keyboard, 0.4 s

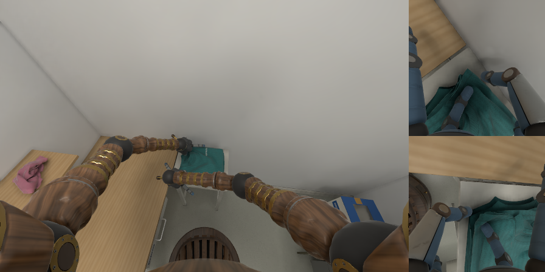R -182 1066 427, 3 94 34, 71 -26 65, 35, tips 0 -27 179, 146 0 158, 0 27 179, -144 0 159. L -149 1049 695, 2 86 50, -5 -50 86, 30, tips 0 25 179, 144 0 160, 0 -25 179, -146 0 157. Base. Head 0 52. Camera 1890, 0 79 61, 100 0 0

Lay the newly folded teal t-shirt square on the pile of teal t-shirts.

R> a7 s3 x3 middle 0 -1 -1 L> a6 w2
